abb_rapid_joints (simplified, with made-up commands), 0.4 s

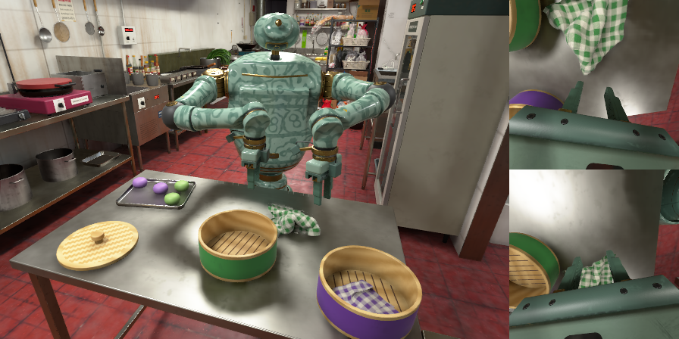R joints 87 22 -79 96 121 -121 38, 491 -68 115, -1 0 -100, -97 26 1, 45. L joints 104 20 -101 72 123 -99 130, 598 131 123, 5 6 -100, -74 67 0, 40. Torso joints 275. Base. Camera 1356 -50 554, -91 -2 -42, -2 100 1
T_ROB_R: MoveAbsJ [87.4,21.9,-79.1,95.7,120.6,-120.5,38.2], v10, fine, tool0;
T_ROB_R: g_MoveTo 45.2;
T_ROB_L: MoveAbsJ [103.9,20.2,-101.1,72.0,122.8,-99.3,130.0], v10, fine, tool0;
T_ROB_L: g_MoveTo 39.9;
Set_torso [275.5];
Set_base [0.0,0.0,0.0];

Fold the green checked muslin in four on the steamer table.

T_ROB_R: MoveAbsJ [87.2,21.3,-78.9,95.0,119.6,-120.3,37.5], v20, fine, tool0;
T_ROB_L: MoveAbsJ [106.1,18.7,-103.6,73.7,118.2,-100.0,134.1], v40, fine, tool0;
